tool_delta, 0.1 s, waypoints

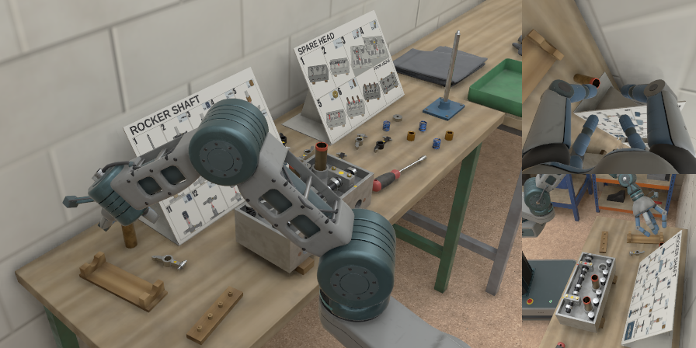R -294 742 982, -16 64 75, 59 -54 60, 61, tips 0 -40 157, 40 0 157, 0 40 158, -41 0 158. Base. Camera 908, -1 57 82, 100 1 0

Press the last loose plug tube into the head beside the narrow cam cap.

R493474529500501500499i500500500m500500500r501500500 B500500500
